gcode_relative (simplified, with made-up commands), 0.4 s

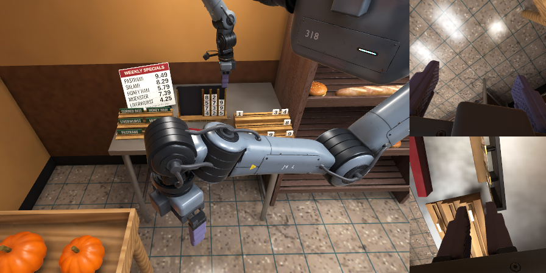R -55 -515 237, 0 0 -100, -64 -77 0, 22. L 568 -3 391, 0 0 -100, 0 -100 0, 94. Base. Camera 696 232 857, -47 -57 -68, -76 65 -2

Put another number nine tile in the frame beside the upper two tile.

T1 G91 G1 X-27.4 Y83.6 Z-34.8 A0.1 B-0.4 C0.9 S21.9
